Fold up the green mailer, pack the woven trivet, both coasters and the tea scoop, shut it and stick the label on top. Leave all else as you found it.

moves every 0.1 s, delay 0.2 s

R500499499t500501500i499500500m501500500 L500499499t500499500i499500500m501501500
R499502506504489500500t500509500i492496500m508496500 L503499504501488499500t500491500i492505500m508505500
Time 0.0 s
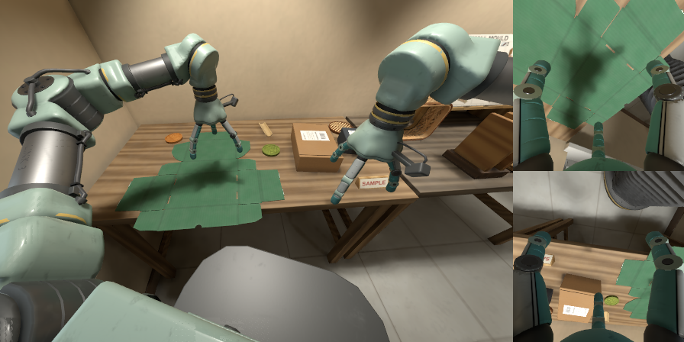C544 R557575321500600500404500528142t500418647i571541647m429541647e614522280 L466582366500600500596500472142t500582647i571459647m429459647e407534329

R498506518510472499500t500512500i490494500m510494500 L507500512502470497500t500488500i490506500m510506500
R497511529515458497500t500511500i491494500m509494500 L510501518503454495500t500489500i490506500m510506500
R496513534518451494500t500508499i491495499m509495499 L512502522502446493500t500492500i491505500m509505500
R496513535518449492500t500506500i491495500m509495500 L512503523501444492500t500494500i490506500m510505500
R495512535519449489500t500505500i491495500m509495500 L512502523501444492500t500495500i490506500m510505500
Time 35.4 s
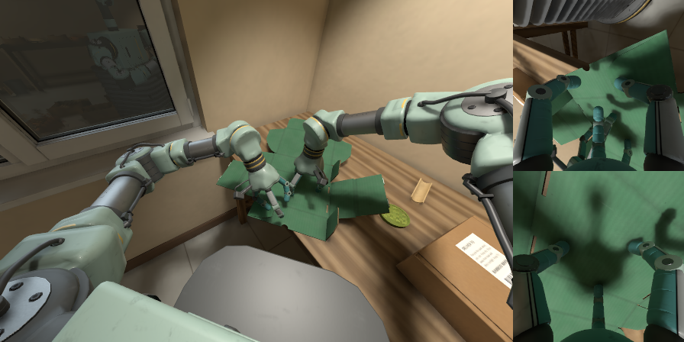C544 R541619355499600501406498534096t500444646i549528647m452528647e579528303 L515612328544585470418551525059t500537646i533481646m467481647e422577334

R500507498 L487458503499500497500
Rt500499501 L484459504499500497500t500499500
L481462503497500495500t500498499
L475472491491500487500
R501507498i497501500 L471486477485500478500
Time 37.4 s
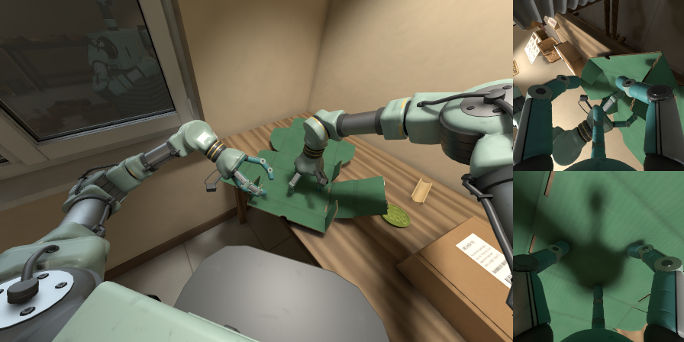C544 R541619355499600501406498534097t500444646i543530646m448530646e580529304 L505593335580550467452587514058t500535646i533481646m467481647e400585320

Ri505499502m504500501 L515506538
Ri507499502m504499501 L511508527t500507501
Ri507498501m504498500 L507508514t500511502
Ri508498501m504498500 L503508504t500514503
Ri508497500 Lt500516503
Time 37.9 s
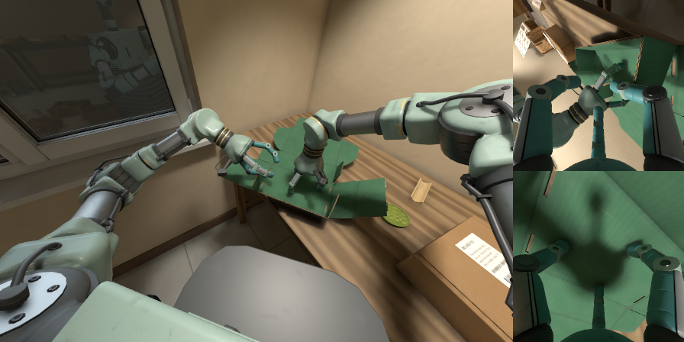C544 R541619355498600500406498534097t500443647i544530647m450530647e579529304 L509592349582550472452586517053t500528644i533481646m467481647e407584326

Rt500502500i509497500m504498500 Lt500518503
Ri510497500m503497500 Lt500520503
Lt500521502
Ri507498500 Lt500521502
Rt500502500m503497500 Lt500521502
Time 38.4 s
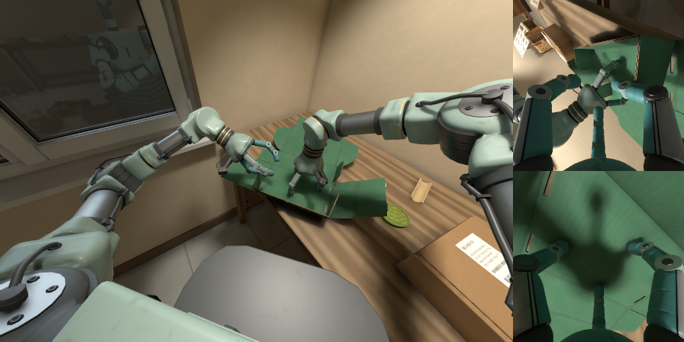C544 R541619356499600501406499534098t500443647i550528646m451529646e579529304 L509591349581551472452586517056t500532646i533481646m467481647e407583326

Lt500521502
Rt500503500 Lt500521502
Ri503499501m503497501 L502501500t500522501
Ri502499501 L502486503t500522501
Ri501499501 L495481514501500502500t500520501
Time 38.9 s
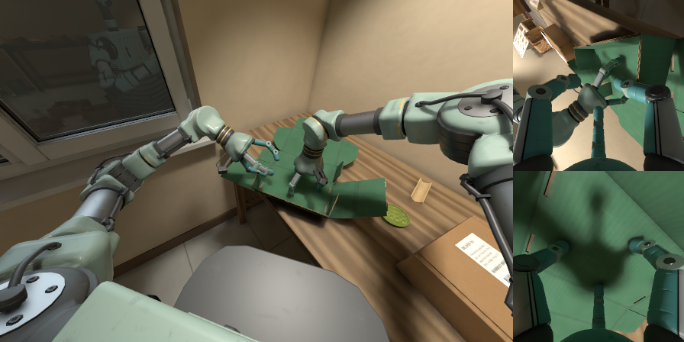C544 R541619356499600501406499534098t500443646i551527646m452529646e579529304 L509591349581551472452586518059t500537647i533481646m467481647e408583326

L484484528504500506500
Ri500500501m502497501 L474492539507499510500t500496500
Ri499500501 L471498546509498512500t500485499
R499498492499501499500 L478506550509496512500t500483499
R496486485499503499500i498501501 L490515553508494510500
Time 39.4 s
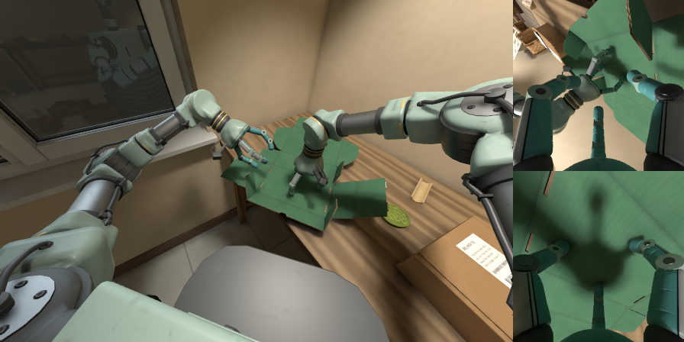C544 R541619355499600501406499534097t500444646i551527647m452528647e579528303 L502586361576561476443579522068t500550647i533481646m467481647e408573329

R492483476499505499500m502498500 L501523553506492508500
R488489468500508499500t500499500i498501500m500501500 L507527553506491507500t500498500
R488503470500507499500t500498500i499500499m498502499 L509528552506490506500
R492513480500505500500i499500499 L510529552506489505500
R497513492 L511530548506490504500
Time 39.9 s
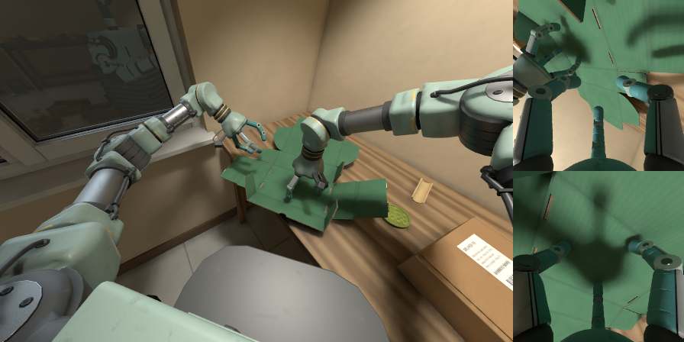C544 R537616345500600500409500541094t500445647i549528647m453527647e580522300 L500596385569571490432570523060t500538647i533481646m467481647e418568334

R500509497 L511531541505492504500
L510531529
L508529516502497502500
L510522505
L514512497
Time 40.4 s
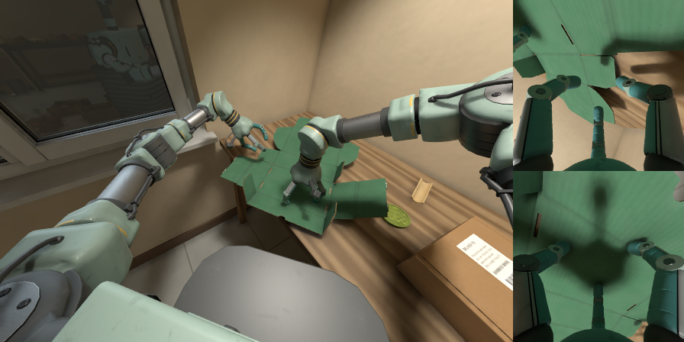C544 R536619344499600500410499543095t500444647i548528646m451528646e581524301 L504610402566575501427565519060t500538647i533481646m467481647e433570338

Ri502501502 L517502493
L517496490
Ri502502502 L515492491
L514489491
L512485490
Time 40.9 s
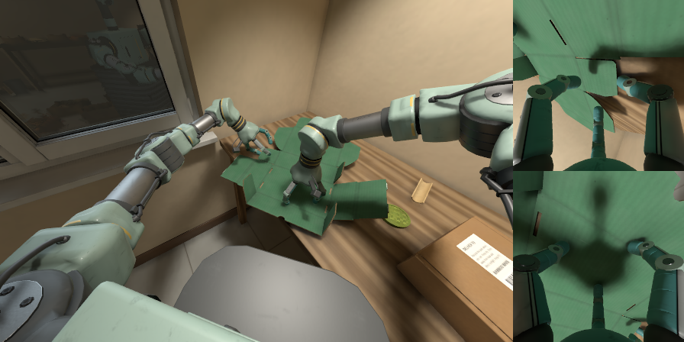C544 R536618344498600499410499543097t500444647i550527646m451528646e581524301 L510612400566575502426564519061t500539647i533481646m467481647e435572338

L508480487t500497499
L507476484499501499500t500496499
Ri497503501m500501501 L508472481499503500500
L513474479500507501500t500497500
Ri496503501 L518477477500512502500
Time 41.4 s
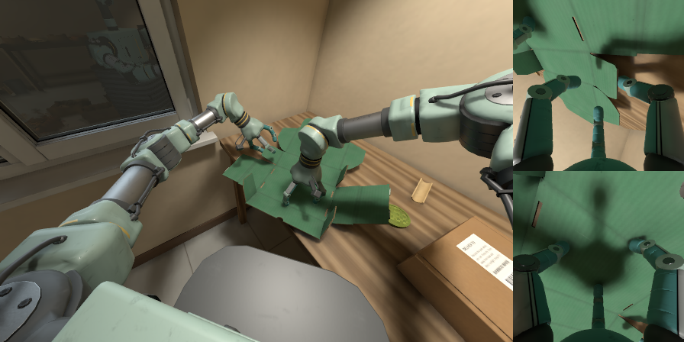C544 R536619344498600499410499543097t500444647i551527647m452528646e581524301 L513604395566575501426565520060t500538646i533481646m467481647e433569338

L524483476500516503500
Ri495503501 L528489477500517504500
L531498480501514505500
Ri494503501 L533505485502509505500
L532512489502505505500
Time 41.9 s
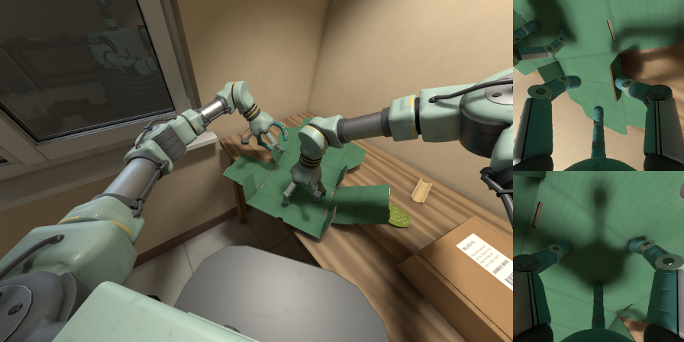C544 R536619344498600500410499543097t500444647i550529647m452528647e581524301 L523598386561578488429561535059t500536647i533481646m467481647e441563340

Rm499501500 L531518492502502505500
Ri496500500 L526522494502500505500t500501500
L520522495502499505500
Ri498499500 L514520495502499504500
R501503499i500498500 L509517496502499503500
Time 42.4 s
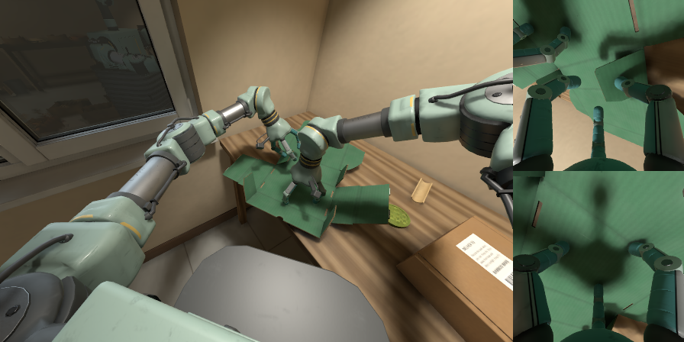C544 R536619344499600500410499543095t500444647i546530647m452528647e580524301 L535606383555583488426554540059t500536646i533481646m467481647e453564340

L506513497t500501500
Ri501497500 L503507498501500501500t500502500
hold
Ri501497500m498502500
Ri501497500 Lt500502501
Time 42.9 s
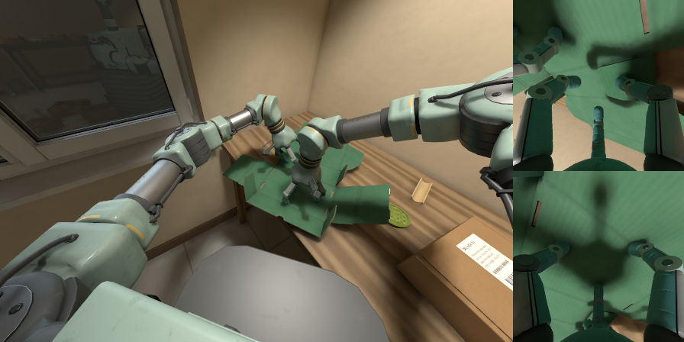C544 R536619344499600501410499543095t500444647i547530646m452528647e580524301 L538611382552585490424551540059t500537646i533481646m467481647e455566340

Ri502496500m497502500
hold
Ri502496501
Ri502497501
Rm496502500
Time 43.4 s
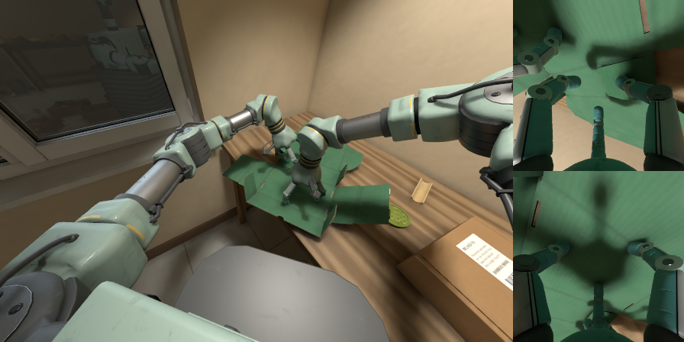C544 R536619344499600501410499543095t500444647i547528646m452528646e580523301 L538611382552585490424551540059t500537647i533481646m467481647e455566340

Ri503497501
R500503498 L499499498 B500500499
R499503498500499499500 L496499498500499500500t500502500 B501501497
R496503497500498499500 L493499498 B502502493
R494503497500497499500i503497500 L489499499500498500500 B503503490
R491503497500496499500i503497500m501499500 L486499498500497500500 B503504487
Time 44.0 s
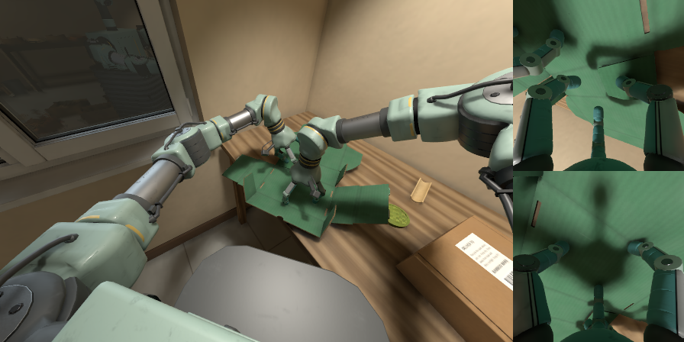C544 R536619344499600500410499543098t500444647i548528647m449529646e580524301 L537611382552585491424551540060t500538647i533481646m467481647e454566340

R489503497500495499500 L483499497500496500500 B504505484
R487503496500495499500m502498500 L480499496500495500500 B505505481
R485503496500494499500 L478499496499495500500 B506505479
R485503495500494499500 L478499496499495500500 B506506478
R485503495500494499500m502498501 L477499495500495500500t500500501 B506506478
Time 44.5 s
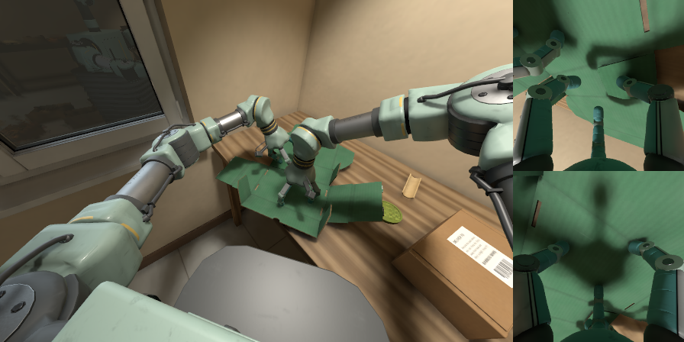C544 R531619343499600500407499538098t500444646i549528646m450529646e577524302 L529611381553585494422551535060t500539646i533481646m467481647e445568340

R485502494500494499500i502496501m502498501 L477500495500495500500e475509495 B506506478
R485503494500494499500 L477500494500495500500 B506506479
R486503494500494499500m502498501 L479499494500495500500 B505506479
R486503494499495499500 L480499494500495500500 B505505481
R488503494499495499500i500496500 L482499494500496500500t500501500 B505504483
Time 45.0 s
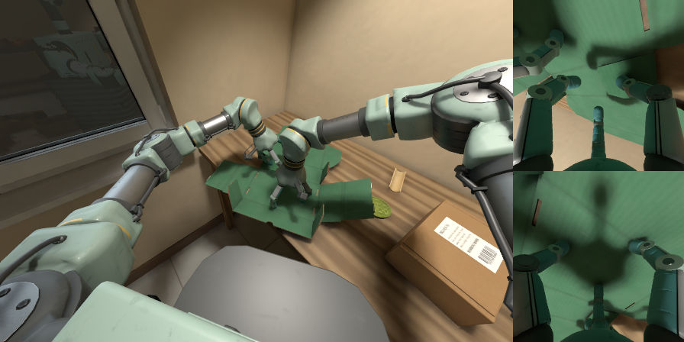C544 R523619342499600501405499530097t500444647i550528647m452528647e572524303 L519611379553585498419551529060t500538647i533481646m467481647e433570338

R490503494499496499500m501498500 L485499495500497500500 B504504486
R493503495500496499500 L488499496500497500500 B503503489
R495503495i499498500 L491499497 B502502493
L495499497 B501501496
Ri499499501 Lt500500499
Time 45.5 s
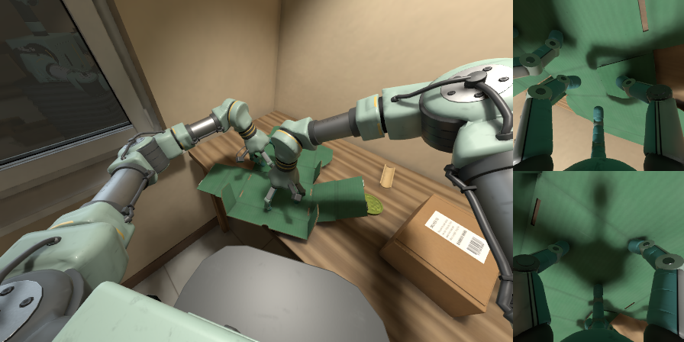C544 R519619341499600501403499525097t500444647i550527646m451527647e569524304 L512611378553585501418551524060t500538647i533481646m467481647e425571336

R500503497499499499500m502500500
Ri499499501
Ri499499501
Rm503501501
Ri499500501
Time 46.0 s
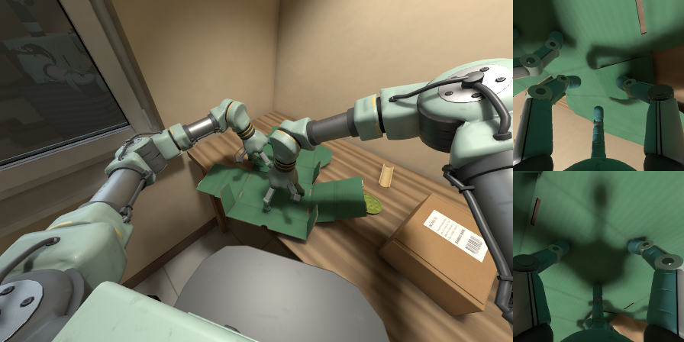C544 R518619340499600500403499524096t500444647i549527647m450527646e568524304 L512611378553585501418551524059t500537646i533481646m467481647e425571336

R501503498m504501501 Lt500501501
hold
Ri499501500m504502500
hold
Ri498501500
Rm503502500
R501499499500500500500 L501496500
Ri498501501 L504479503501503498500t500501500
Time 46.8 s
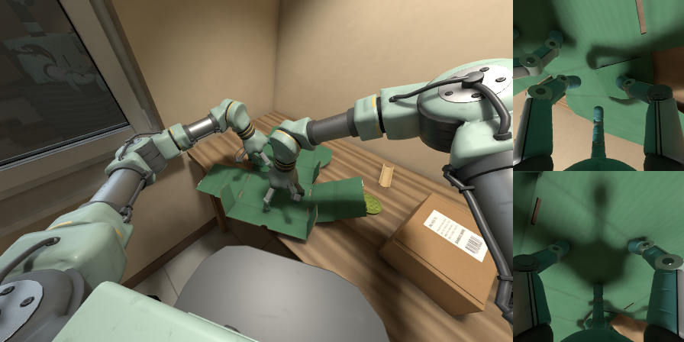C544 R518619340499600500403499524097t500444647i549527646m452527646e568524304 L512611378553585501418551524059t500537647i533481646m467481647e425571336

L505460506502506497500
R500499499i498501500 L494447508502506495500t500501500
L476447507499504495500
Rm500500501 L455460504495503495500t500499500
L442475498492503496500
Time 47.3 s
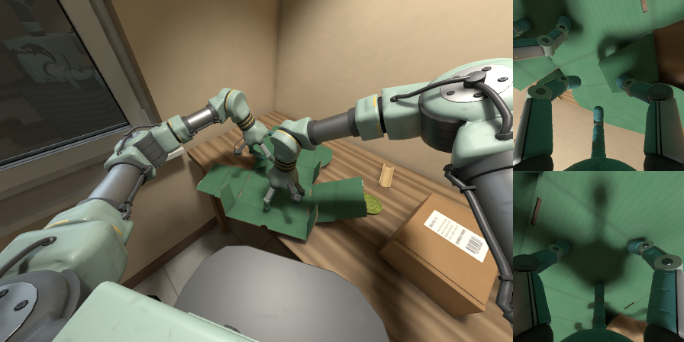C544 R518619340499600500403499524096t500444647i548528647m454529646e568524304 L511598380556583499421554530060t500538647i533481646m467481647e424564337

Rm499500501 L439488485491504496500
Ri501500500m499500500 L443496470491504497500
Ri501499500m498500500 L452502455493504497500
L460505445494504498500
Rm498500500 L465506440495504498500
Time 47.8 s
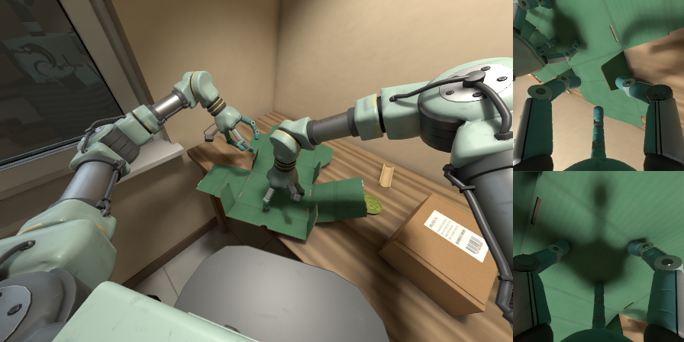C544 R518619340499600501403499524095t500444647i547529647m454528647e569524304 L488590375561578487426562527060t500537647i533481646m467481647e405562329

Rm498500500 L467507438496505498500
Rm498500500 L471510439496505498500
Rm498500500 L477513441497505498500
L488519446497504499500
Rm498500499 L499522452498504500500
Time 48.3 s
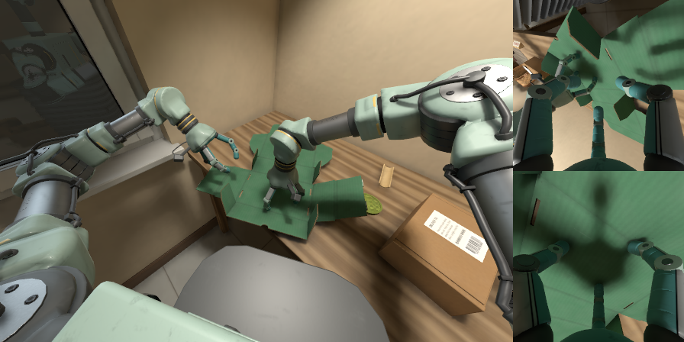C544 R519619340499600500403499524096t500444647i548528647m452528647e569524304 L473594349562575479430566527060t500537647i533481646m467481647e385565313

L511515465
L521503479500503500500
Ri501500500m501500500 L528493488501508502500
L532490490502516503500
L533493488503525504500
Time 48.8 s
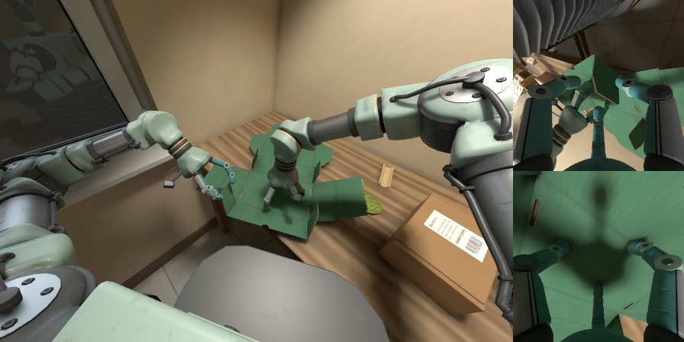C544 R519619341499600500403499524097t500444647i548528647m450528646e569524304 L475600333562574474432567529060t500537647i533481646m467481647e383568311

L531497484504532504500
L527505479505535504500
L523511476505536504500
L518517476505533503500
L515520479505529502500
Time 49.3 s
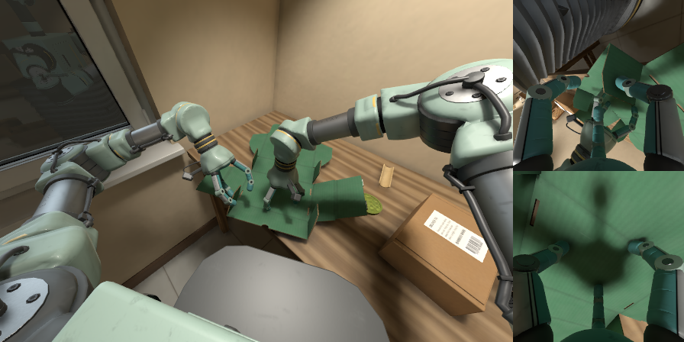C544 R519619340499600500403499524096t500444647i549528647m452528646e569524304 L487600327543579457446561558060t500537647i533481646m467481647e401568326

Ri500501500 L511521483504521502500
L509521487504513502500
L507519491503506502500
L505517494503502501500
L504512496t500501500
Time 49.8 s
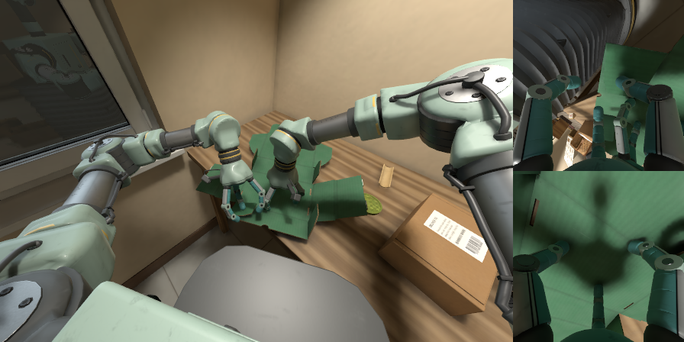C544 R518619340499600500403499524096t500444647i548528647m452528646e568524304 L492609319523584450468555577059t500537647i533481646m467481647e411569331

hold
Lt500503500
L501500499500500500500t500504501
hold
L501496499500498500500t500505501
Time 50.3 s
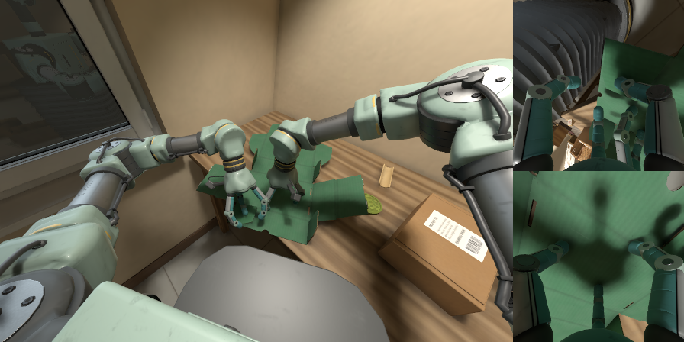C544 R518619341499600500403499524096t500444647i548528647m452528646e568524304 L493613318522585452468553579058t500535646i533481646m467481647e412571331

L501481501501489500500t500505501
Ri501500500 L500462504501477499500t500505501
L499448508500467498500
Ri500499500 L498442512498461497500
L495445522496459495500t500498500
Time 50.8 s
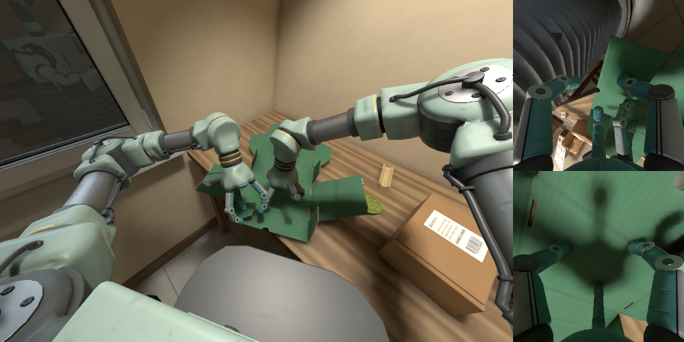C544 R518619340499600500403499524096t500444647i548528647m452528646e568524304 L493603320532585459452552571061t500540647i533481646m467481647e407568329

Ri501499500 L492451532494460493500t500497500
L489462546493465490500
L487472555493471488500
L491484560499479487500
Ri501500500 L496492559505486486500
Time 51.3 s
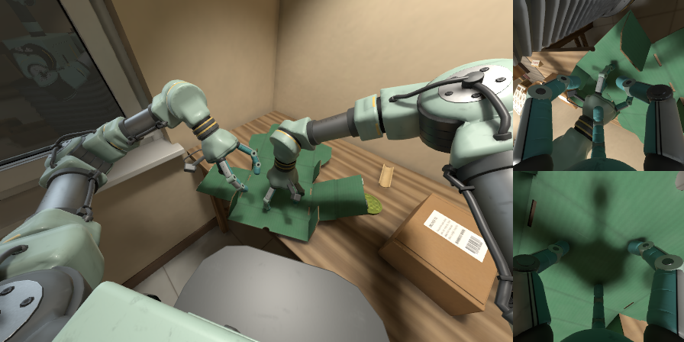C544 R518619341499600500403499524096t500444647i548528647m452528646e569524304 L490583336559577477430564532060t500538647i533481646m467481647e396565323

L501498558509491486500
L503500557510493486500
L506500556510493487500
L509501555509494488500
L518502552507495492500
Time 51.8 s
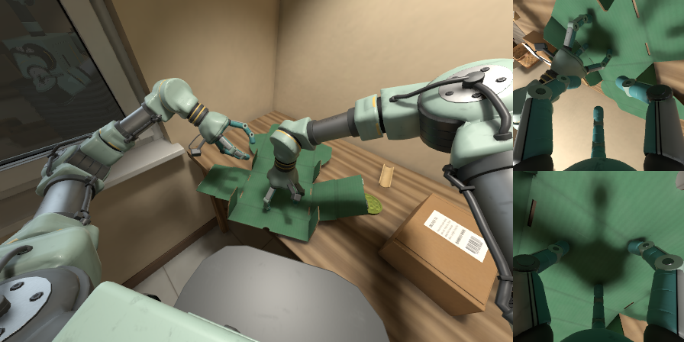C544 R519619340499600500403499524096t500444647i549528646m452528646e569524304 L490582363577564495440575528060t500538647i533481646m467481647e396570322

L527504549504497495500
L535505546
Ri501501500 L538507544501499499500
L534520539503498497500
R501500498 L528535533506497493500
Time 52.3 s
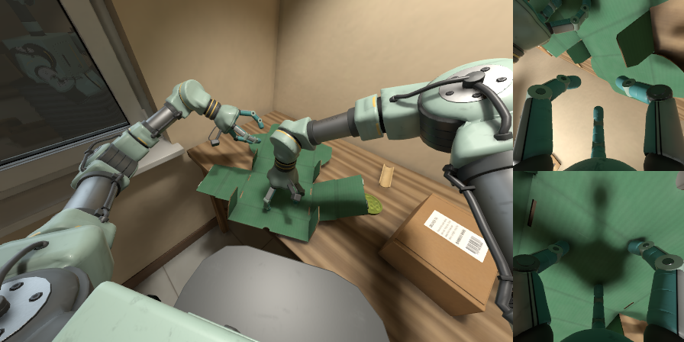C544 R519619340499600500403499524096t500444647i549528646m452528646e569524304 L501584385582557501445578530060t500538647i533481646m467481647e412572331

L516551522505497489500
R500501498 L505556511502499487500
L498543498500500490500
Rm499500501 L495521489499500495500
Ri500500501 L495495483495503500500
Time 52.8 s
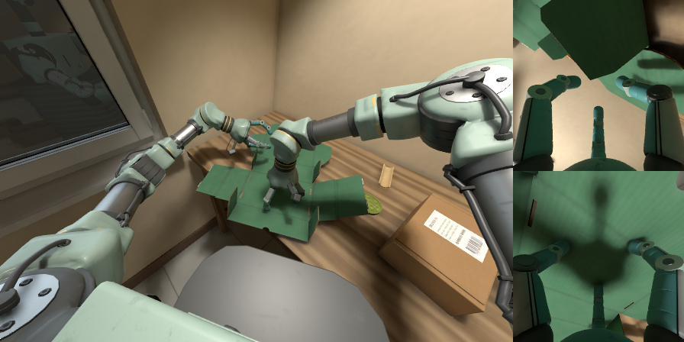C544 R518619340499600500403499524096t500444647i549528646m452528646e569524304 L508603394589545505455584532060t500538647i533481646m467481647e421585330

L495479480490506504500
L494472476488511505500
L492472471490514503500
L488477464499519499500
L484483457508522493500
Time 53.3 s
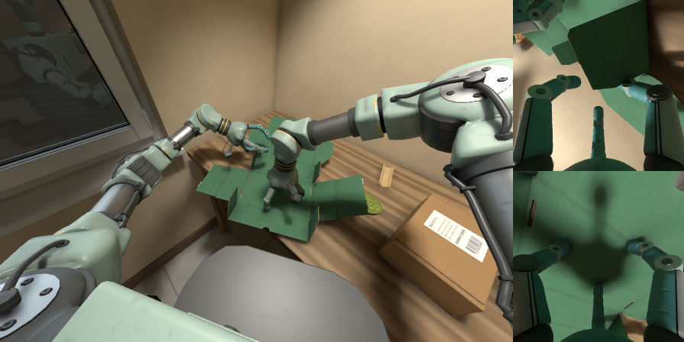C544 R518619340499600500403499524096t500444647i548528647m452528647e569524304 L505597386587548491456586527060t500538647i533481646m467481647e418580331

L481491452516522489500
Ri501501500 L480498450521519486500
Rm499500500 L481506451523516485500t500501500
L483513454522512485500
Rm499501499 L489514467515508490500t500502500
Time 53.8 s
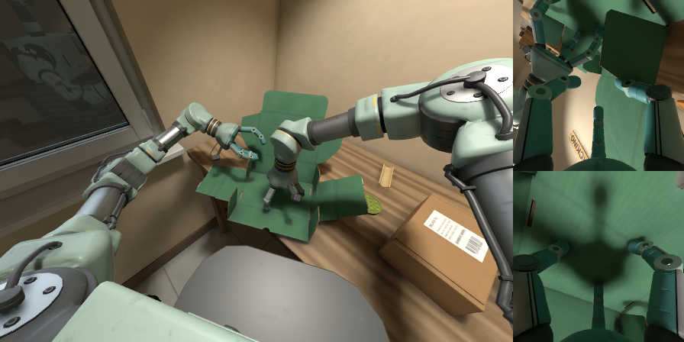C544 R518619340499600500403499524096t500444647i549527647m452528647e569524304 L497593366588539475480581556059t500536647i533481646m467481647e406584324

Ri500501499 L495511481t500503500
Rm498501499 L500507493
Rm499500500 Lt500504500
hold
Lt500506501
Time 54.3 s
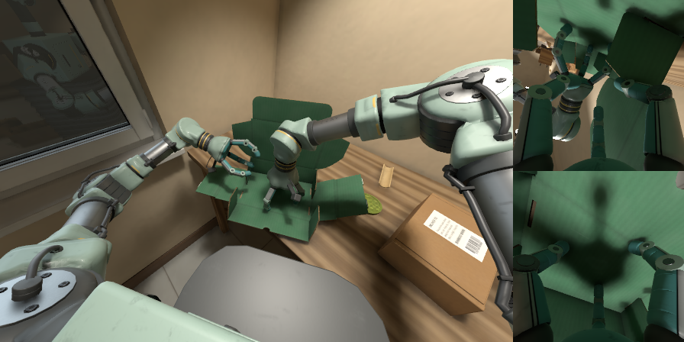C544 R519619340499600500403499524097t500444646i549528646m451529646e569524305 L495596358590535473492573568058t500535646i533481646m467481647e400588318

Ri500500501
R501499499t500503500i497498501m503498501 L501503499t500507501
R500490498t500509500i488493500m512493500 Lt500507502
R500480497t500518499i476486497m524486497 Lt500508502
R499472495t500527495i465480490m534480490
R498470493501498501500t500526494i471483490m529483490
R494473491503488506500t500497501i507504502m493504502 Lt500508501
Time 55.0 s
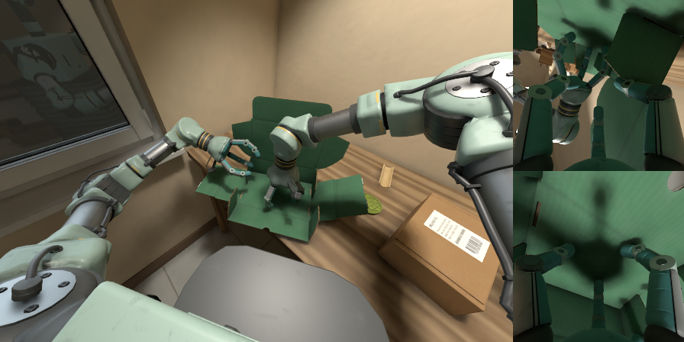C544 R518614340499600500403499524053t500461645i528516644m472516644e569521303 L494596358590535473492573568058t500536646i533481646m467481647e400588318

R489477489506476511500t500489504i518510507m483510507 Lt500508501
R486479486510467515500t500486504i520511507m480511507 Lt500509501
R484479485512464516500t500497501i508504502m492504502
R484478483515463515500
R483479482516464514500t500503500i498499500m502499500 Lt500509501
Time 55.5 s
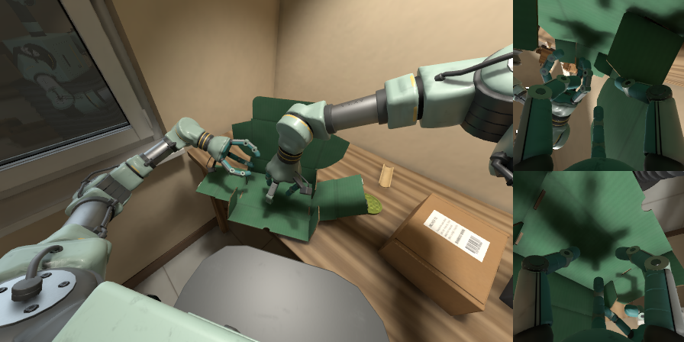C544 R513604335483598507402483490063t500460647i534519646m466520646e579516299 L494596358590535473492573568059t500537646i533481646m467481647e400588318

R482481479519465513500t500505499i493497499m507496499
R480486477520466512500t500503500i497499500m503499500 Lt500509501
R477495475523467510500t500505499i494497499m506497499
R474503473525468509500t500511497i488493496m512493496
R473510471527469507500t500502500i497498500m503498500 Lt500509501
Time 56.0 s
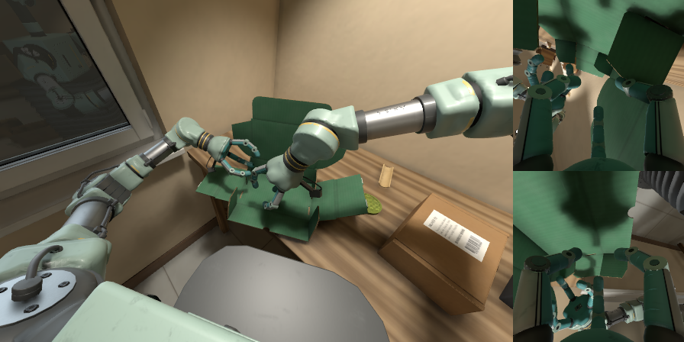C544 R504597327458589518426478437054t500465646i530517646m470517646e590518295 L494596358590535473492573568059t500537646i533481646m467481647e400588319

R473515469528470506500t500506499i492495498m508495498
R475521471527473505500t500497502i505503502m495503502 Lt500510501
R478527475525478504500
R485532485519485503500i506503502m494503502e504562514
R492534495512492502500e505560509
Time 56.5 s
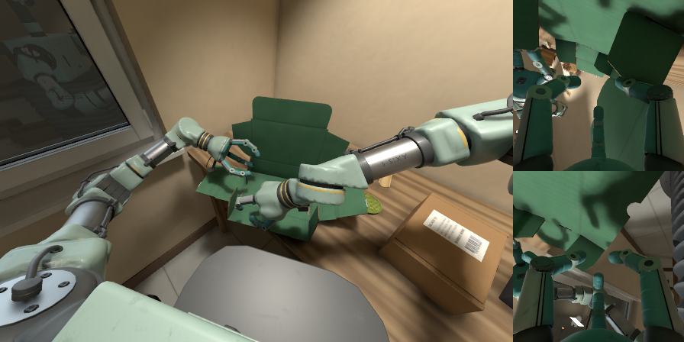C544 R492604316441575529461505408044t500469646i525515645m475515645e591530300 L494596358590535473492573568059t500537646i533481646m467481647e400588319

R500527509e509546502
R505517518e511531497
R506505517e510513496
R504496510e507500497
R502486506498499501500e502483498 Lt500510502
